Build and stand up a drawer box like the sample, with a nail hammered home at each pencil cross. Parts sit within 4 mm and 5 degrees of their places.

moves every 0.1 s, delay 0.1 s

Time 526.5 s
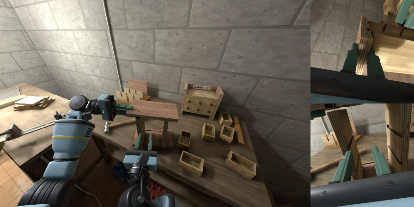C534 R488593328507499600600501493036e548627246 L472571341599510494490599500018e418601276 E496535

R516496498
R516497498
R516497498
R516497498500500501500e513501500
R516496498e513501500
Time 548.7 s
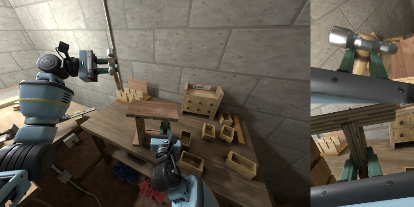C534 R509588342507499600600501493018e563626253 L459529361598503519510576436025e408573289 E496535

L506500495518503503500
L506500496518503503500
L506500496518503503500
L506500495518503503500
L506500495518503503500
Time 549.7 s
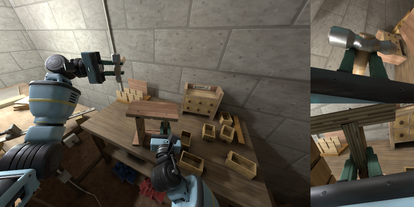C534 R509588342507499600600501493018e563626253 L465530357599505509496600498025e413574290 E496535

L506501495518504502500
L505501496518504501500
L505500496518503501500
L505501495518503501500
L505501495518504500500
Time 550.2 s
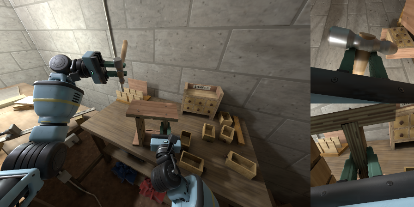C534 R509588342507499600600501493018e563626253 L468531354600505504494594533025e415574291 E496535

L505501496518504500500
L506501496518503501500
L506500495518503501500
L506501495518503501500
L505501496518504500500
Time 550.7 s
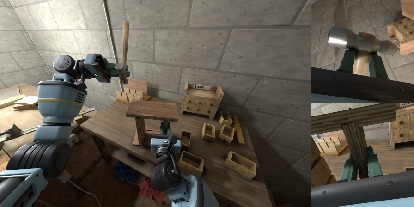C534 R509588342507499600600501493018e563626253 L471532352600506499496578563025e418574291 E496535

L504501496517504500500
L502500497510502500500
hold
hold
hold
L502500498508501499500
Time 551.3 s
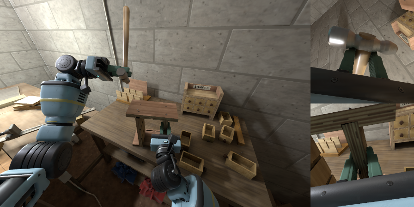C534 R509588342507499600600501493018e563626253 L473533351600507496498567574025e419574291 E496535

L504501496516503499500
L505501495518504499500
L505500496518504498500
L505501496518504498500
L504502495518504499500
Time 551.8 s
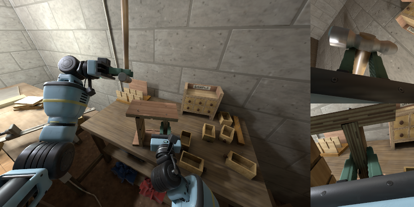C534 R509588342507499600600501493018e563626253 L475533349599506492505542590025e421575291 E496535

L504501495518503499500
L505501495518503498500
L505501495517504498500
L504501496517504498500
L504500496518504498500
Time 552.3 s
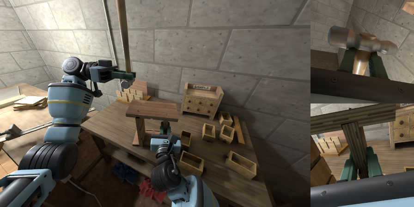C534 R509588342507499600600501493018e563626253 L477534346599508487512510599025e423576292 E496535

L504501496518504498500
L504501495517504497500
L504501495517504497500
L504501495517503497500
L503501496517503496500
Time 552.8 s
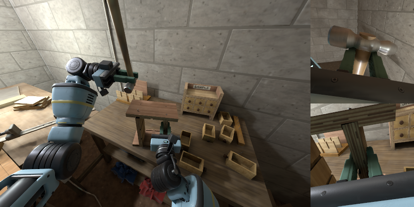C534 R509588342507499600600501493018e563626253 L480535344598508482519475595025e425576292 E496535

L503502496517504496500
L504501495517504496500
L504501495517504497500
L504501495518504497500
L504501496517504496500
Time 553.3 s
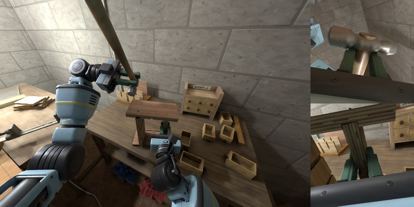C534 R509588342507499600600501493018e563626253 L481537341597508478523444580025e428577292 E496535

L503502496517504496500
L503502496517504496500
L503501496517504495500e500501499
L503501495517504495500e494501499
L503501495516503495500e494501499
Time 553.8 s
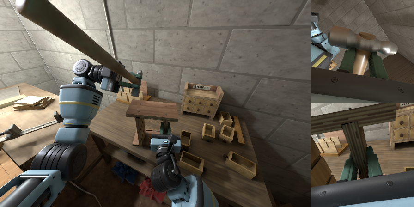C534 R509588342507499600600501493018e563626253 L483538339596509473523419554025e428577292 E496535

L503501496516503494500e499501499
L503501496517504494500
L503502496517504495500
L502501496516504495500e499500500
L502501496516504494500e495500500
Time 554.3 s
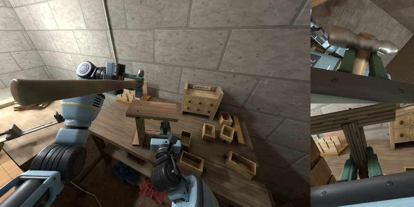C534 R509588342507499600600501493018e563626253 L485539337595509469517404524025e428578291 E496535

L502502496516503495500e496501500
L502509496513503496500e500505498
L501517497509502497500
L500520499504501498500
L499518500
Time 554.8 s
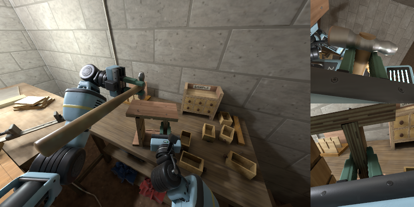C534 R509588342507499600600501493018e563626253 L486544335594509466509400499025e427582290 E496535

L499511500500500500500
hold
hold
hold
L501468499498500498500
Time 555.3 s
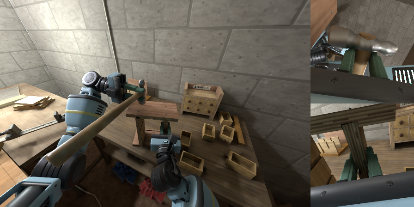C534 R509588342507499600600501493018e563626253 L486549335593509466509400499025e427583289 E496535

L501452499497500496500
L499513499
L495596502
L495565502
L501454499
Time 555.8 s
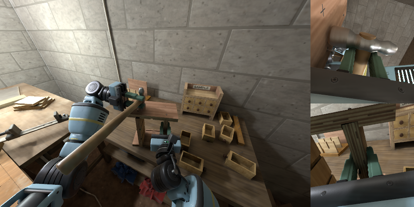C534 R509588343508499600600501492018e564626254 L485558335594502465502400500025e429590286 E496535

L505426501e500457522
L501496499e496497501
L495589500e494546475
L496546501
L503437500
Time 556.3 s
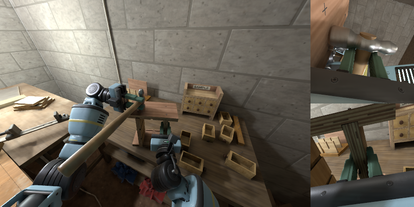C534 R509588343508499600600501492018e564626254 L485557335594503466503400500025e428590286 E496534

L506434501
L500520499501500500500
L494591501
L496536500
L503468499
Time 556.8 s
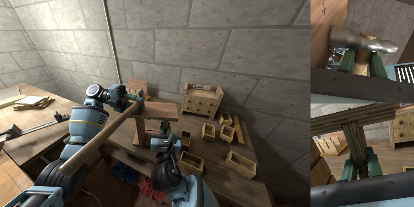C534 R509588343508499600600501493018e564626254 L485558335594502466502400500025e429590286 E496534

L505465501
L501480500
hold
hold
hold
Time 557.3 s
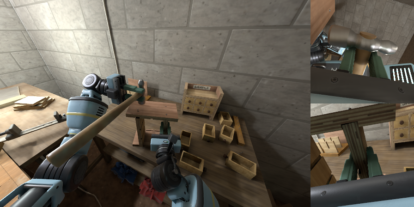C534 R509588342507499600600501493018e564626253 L485549335594505466505400501025e429585288 E496535

L501468498499500499500e498484507
L501452497498500498500
L498512498500500498500
L496596501
L497564502
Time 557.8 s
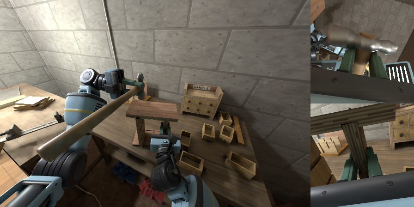C534 R508588342507499600600502493018e563626254 L485557335594502466503400502025e428590286 E496534

L501450500
L504431501
L501509499
L497588500e494545476
L497524501
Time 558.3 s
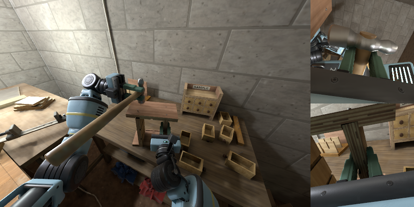C534 R509588342507499600600502493018e563626254 L485558335594500466500400501025e428592285 E496535

L503424500
L504453500
L499556499
L495579501
L499477500
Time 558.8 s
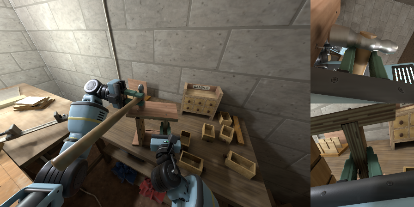C534 R509588343507499600600501493018e564626254 L484558335594499466499400501025e429592285 E496535

L505425500
L502486499e497491504
L497585500e493542476
L496547502
L501433500
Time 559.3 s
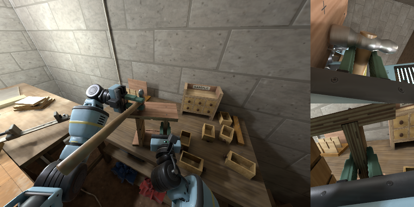C534 R509588343508499600600501492018e564626254 L485557335594500466500400501025e428591285 E496534

L505440501
L500533498
L495587501
L498500501
L505422500
